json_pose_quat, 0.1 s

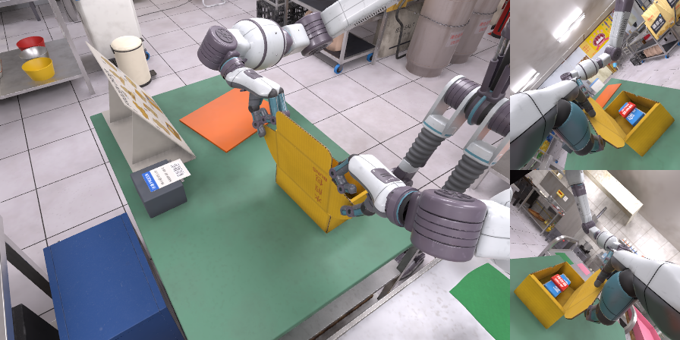R 700 -142 194, 7 47 -88, -30 85 43, 30, tips 21 23 154, 22 92 155, 8 54 93. L 689 111 192, 12 -45 -89, 20 88 -42, 29, tips 21 -24 153, 22 -92 154, 8 -54 93. Base. Camera 1068 398 731, -35 -60 -72, -86 52 -1
{"right": {"position": [0.700, -0.142, 0.194], "rotation": [0.071, -0.141, 0.959, 0.237], "gripper": 0.030, "thumb": [0.021, 0.023, 0.154], "index": [0.022, 0.092, 0.155], "middle": [0.008, 0.054, 0.093]}, "left": {"position": [0.689, 0.111, 0.192], "rotation": [0.080, 0.083, 0.967, -0.226], "gripper": 0.029, "thumb": [0.021, -0.024, 0.153], "index": [0.022, -0.092, 0.154], "middle": [0.008, -0.054, 0.093]}, "base": [0.000, 0.000, 0.000]}

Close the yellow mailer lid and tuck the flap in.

{"right": {"position": [0.694, -0.141, 0.195], "rotation": [0.087, -0.061, 0.969, 0.224], "gripper": 0.029, "thumb": [0.021, 0.023, 0.153], "index": [0.021, 0.092, 0.155], "middle": [0.008, 0.055, 0.093]}, "left": {"position": [0.683, 0.109, 0.193], "rotation": [0.098, 0.002, 0.972, -0.214], "thumb": [0.022, -0.024, 0.153], "index": [0.022, -0.092, 0.155]}}
